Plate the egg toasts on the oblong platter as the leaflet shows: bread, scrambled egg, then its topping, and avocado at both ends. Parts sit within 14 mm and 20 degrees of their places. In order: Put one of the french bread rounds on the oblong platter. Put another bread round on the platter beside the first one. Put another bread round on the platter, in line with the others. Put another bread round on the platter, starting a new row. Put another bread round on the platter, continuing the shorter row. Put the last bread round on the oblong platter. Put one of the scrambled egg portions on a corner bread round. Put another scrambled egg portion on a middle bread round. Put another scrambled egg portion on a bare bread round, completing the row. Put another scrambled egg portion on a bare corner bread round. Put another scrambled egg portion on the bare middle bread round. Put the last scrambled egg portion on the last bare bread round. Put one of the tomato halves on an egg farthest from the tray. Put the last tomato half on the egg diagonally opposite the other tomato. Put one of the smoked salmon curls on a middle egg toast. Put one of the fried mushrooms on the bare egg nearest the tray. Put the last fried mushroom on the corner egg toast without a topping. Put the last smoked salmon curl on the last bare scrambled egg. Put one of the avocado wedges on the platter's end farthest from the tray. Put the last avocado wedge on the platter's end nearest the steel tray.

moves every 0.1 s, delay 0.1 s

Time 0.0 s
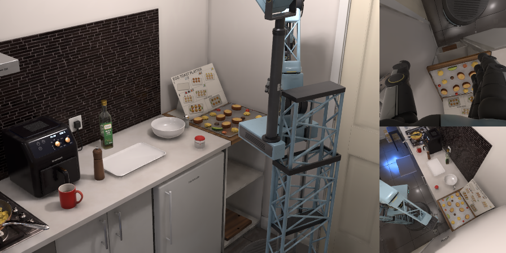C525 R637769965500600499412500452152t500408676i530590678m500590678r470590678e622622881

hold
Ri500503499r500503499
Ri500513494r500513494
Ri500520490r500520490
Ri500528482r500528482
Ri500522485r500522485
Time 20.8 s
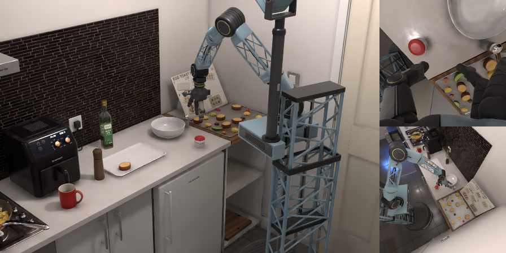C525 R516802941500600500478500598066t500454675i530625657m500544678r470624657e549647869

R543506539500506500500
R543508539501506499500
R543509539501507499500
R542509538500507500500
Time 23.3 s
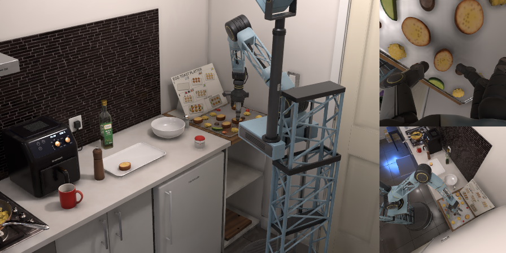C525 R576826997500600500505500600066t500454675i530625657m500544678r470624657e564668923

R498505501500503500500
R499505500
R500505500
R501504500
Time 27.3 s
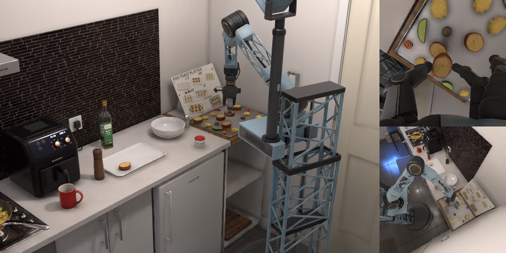C525 R560813983499600500503500600045t500464675i530610667m500532678r470611668e558657906

R457485461499491500500
R457487462499491500500
R457488462499491500500e490491467
R457490461499490500500e489493467
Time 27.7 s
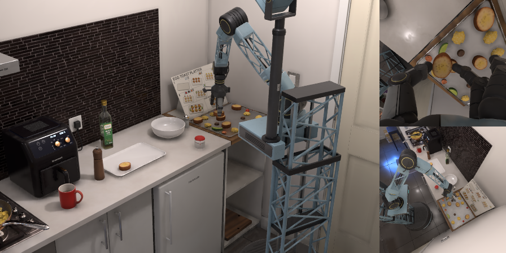C525 R542807967500600501492499600045t500464675i530610667m500532678r470611668e554651891

R456492461499490500500
R457493461500491500500
R456494461500491500500
R456495460499490500500
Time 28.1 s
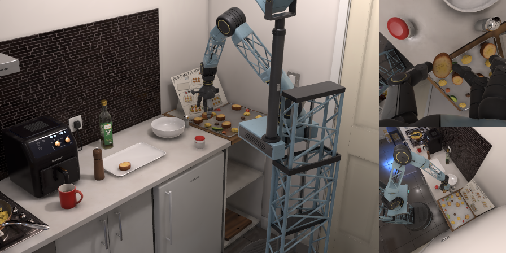C525 R524803951500600500478500598045t500464675i530610667m500532678r470611668e550648878

R456497461499490500500
R457498461499490500500e490502475
R456499460500491501500e488504474
R456500460500491501500
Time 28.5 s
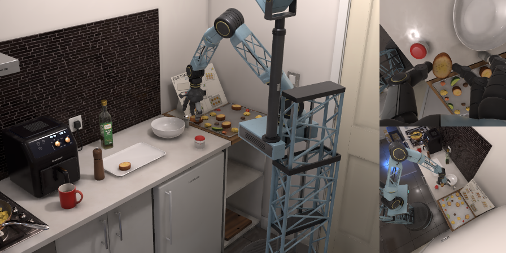C525 R506802935501600500464500593045t500464675i530610667m500532678r470611668e547648867

R456502461500490500500
R456502461500490500500
R456504460499491500500
R457506460499491501500
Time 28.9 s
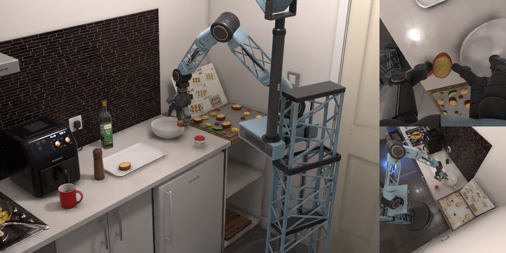C525 R487802918501600500452500588045t500464675i530610667m500532678r470611668e541651857

R457507462500490501500e485514480
R457508461500490501500
R457510460500490500500
R458512462500491500500
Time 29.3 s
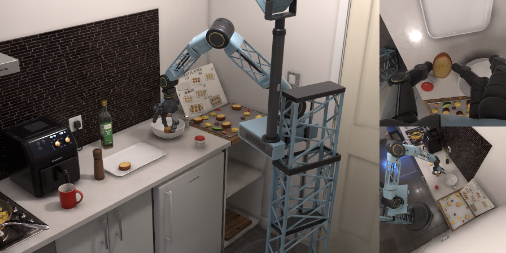C525 R469805902500600500440500580045t500464675i530610667m500532678r470611668e535657849

R458513463500491501500
R458514461500491501500
R458516462500491501500e480525483
R459519462499492501500e480528482
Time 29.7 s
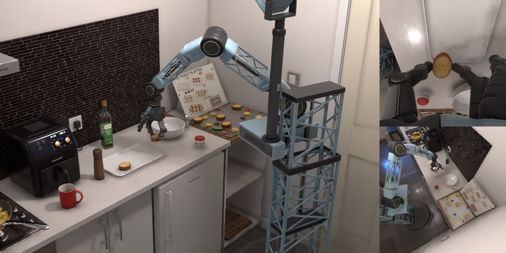C525 R451811886501600500430500571045t500464675i530610667m500532678r470611668e527666843

R461521465500494501500e480530485
R464522468500495501500e482530488
R469522473500496501500
R476522478
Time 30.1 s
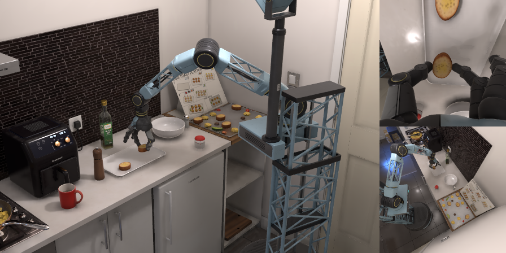C525 R435819871501600500423501564045t500464675i530610667m500532678r470611668e518678836

R484521484500499501500
R491517491
R496513497
R499506500
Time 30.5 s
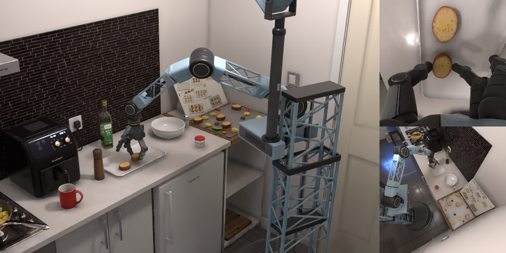C525 R427828864501600500422501562044t500464675i530610667m500532678r470611668e513688833

hold
hold
hold
hold
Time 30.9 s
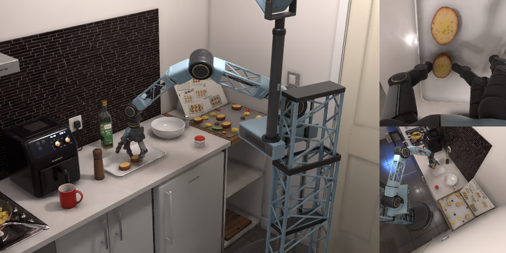C525 R427830864500600500422500563044t500464675i530610667m500532678r470611668e513689834

hold
R500501500
R500503501
R500504501
R500504501
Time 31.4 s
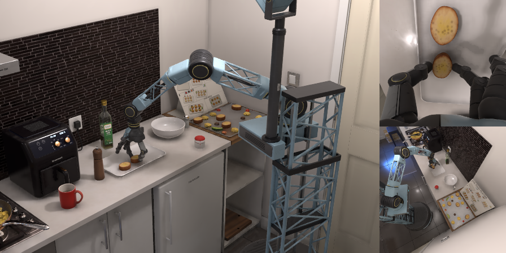C525 R427831864500600500422500563044t500464675i530610667m500532678r470611668e513690834

R500503500
R500504500
R500503500
R501503500
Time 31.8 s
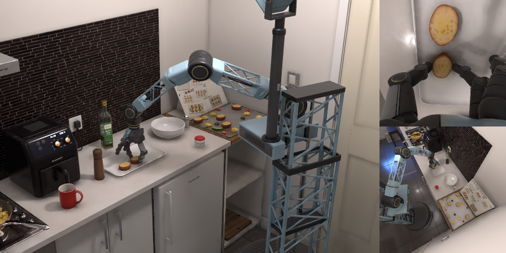C525 R426832864500600500422500563044t500464675i530610667m500532678r470611668e512691834

hold
R500500500
R500499500
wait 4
Rr500501499
R501500500500499500500t500501500m500498500r500500499
Rt500499500m500501500r500500501
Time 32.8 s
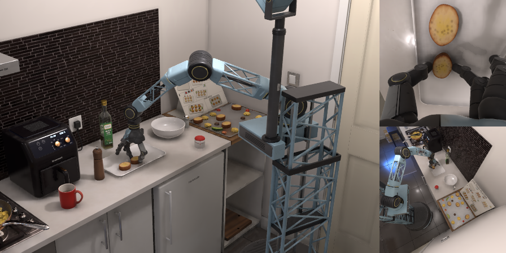C525 R426832864500600500422500563044t500464675i530610667m500532678r470611668e512691834

hold
Rt500499500m500501500
Rt500498500m500501500
Rt500497500m500502500
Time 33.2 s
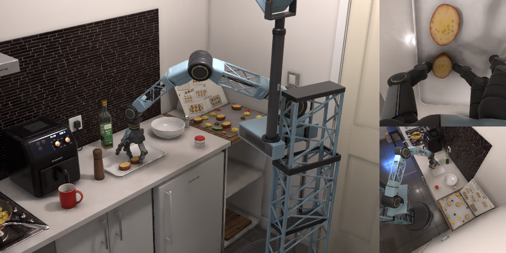C525 R427833864500600500421500562047t500463675i530610667m500533678r470611668e512691834

Rt500494500i500503498m500507500r500503498
Ri500508495r500508494
Ri500509493r500510492
R500499500t500500501i500509493m500501500r500509492
R500494501t500497500i500507494m500503500r500507494
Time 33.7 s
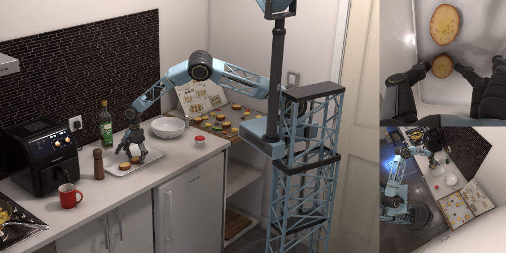C525 R427833864500600500421500562058t500458675i530617663m500539678r470617664e512691834

R501487501500501500500t500494500m500507500r500505496
R504478505t500493500i500503498m500508500
R508470510i500502499r500501499
R515467519500501500500
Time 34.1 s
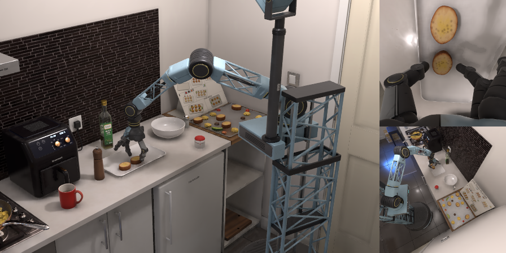C525 R427828865500600500422500562067t500454676i530623658m500545678r470624657e514688834

R524467528500502500500m500501500
R530471536500504500500r500503497
R533475540500505499500
R535480541499506499500e516476515
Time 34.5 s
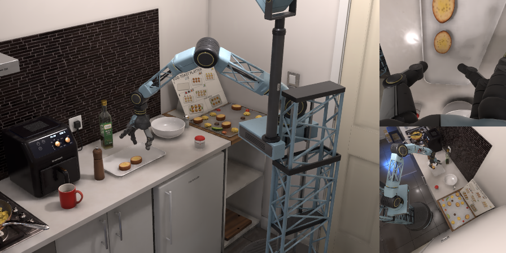C525 R436815875499600500424499565072t500451676i530625657m500547678r470621660e521674839

R536483541499508499500e515478515
R536485542500509499500
R536486543500509499500r500504496
R536488544500509499500
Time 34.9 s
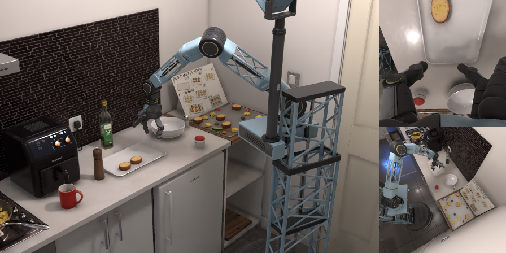C525 R450807892500600500431500573073t500451676i530625657m500547678r470622660e528664846

R536489544500510500500
R537491543500510500500r500503497
R537493543500509499500e511491516
R537495543500509499500r500503497
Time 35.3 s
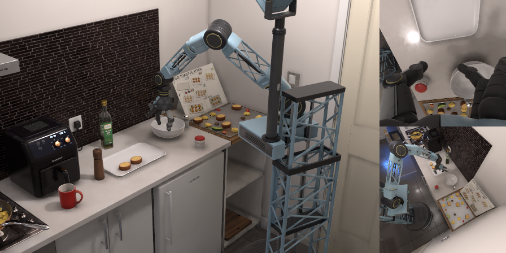C525 R466802910499600500442500581073t500451676i530625657m500547678r470622660e534658855

R536495543501510499500
R537496544501510500500
R538498545500509500500r500503497
R537499544500509500500
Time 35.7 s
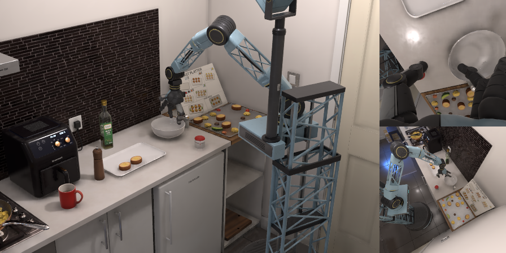C525 R481801928500600500454500589073t500451676i530625657m500547678r470621660e538655863

R537500544500509499500e505500521
R537501543500510499500r500503497e504502521
R537503543500510500500e505503524
R537504544500509500500r500503497
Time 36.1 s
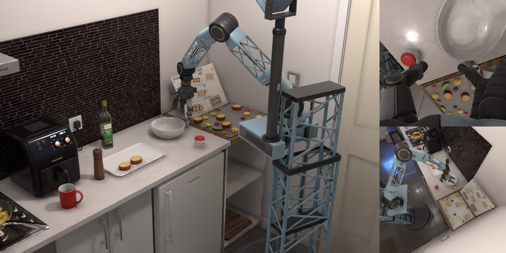C525 R496801946500600500466500594073t500451676i530624657m500547678r470620661e541654873

R537505544500509500500r500503497
R537507543501510500500r500503497
R537509543501510500500r500503497
R537510543500509500500r500503497
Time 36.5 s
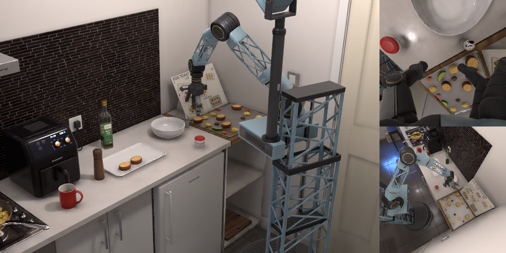C525 R512803965500600500480500598073t500451676i530625657m500547678r470617663e544656885

R536511543500509500500r500504496e503514530
R536514543501509500500
R536515542501509500500r500506495
R535516541500508500500
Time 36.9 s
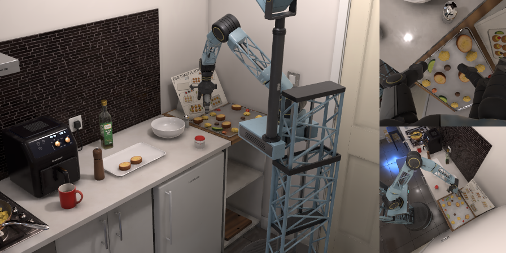C525 R527808983500600500493500600073t500451676i530625657m500547678r470615665e546662898

R535518541500507500500
R533520538501506500500r500505496
R530520535501505500500r500505496e506522529
R525519529501503500500r500505496
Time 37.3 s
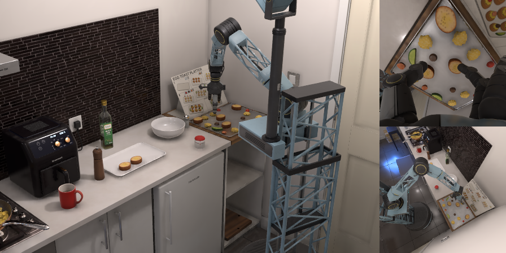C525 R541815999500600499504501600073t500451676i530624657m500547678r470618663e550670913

R519519522501502500500r500505496
R513517515
R508515508
R504510504r500502498
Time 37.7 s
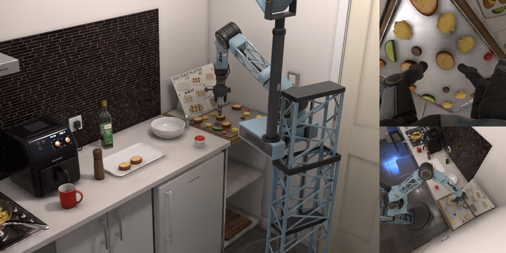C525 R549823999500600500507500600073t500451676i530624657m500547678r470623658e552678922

R500504501
hold
hold
hold
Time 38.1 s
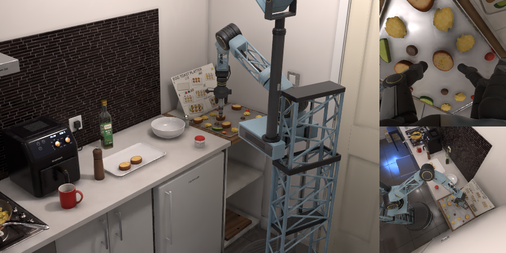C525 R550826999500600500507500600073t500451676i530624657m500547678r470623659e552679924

R500501500
R499503500
R499505501
R499506501
R500506500500501500500
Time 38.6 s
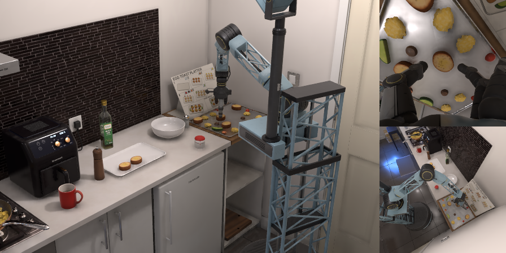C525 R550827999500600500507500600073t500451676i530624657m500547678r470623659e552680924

R500506500
R500506500
R500506500
R501505500
